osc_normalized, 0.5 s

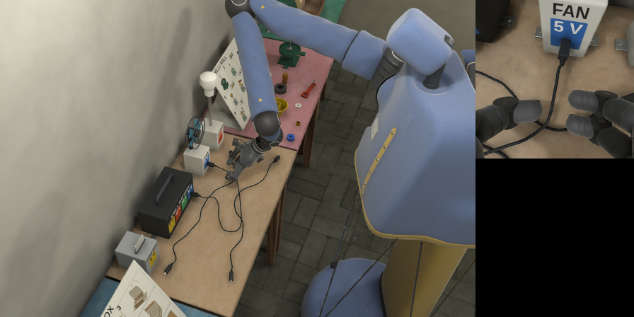R 605 -213 39, 57 -11 -82, -21 -98 -1, 26, tips 0 -25 159, 15 24 160, -15 24 161. Base. Camera 555 1101 1501, 1 -69 -73, -100 -2 0

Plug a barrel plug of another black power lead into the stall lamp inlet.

[-0.006, -0.073, 0.009, 0.019, 0.057, -0.275, 0.66, 0.000, 0.000, 0.000, 0.000, 0.000, 0.000, 0.000, 0.000, 0.000, 0.000, 0.000, 0.000]
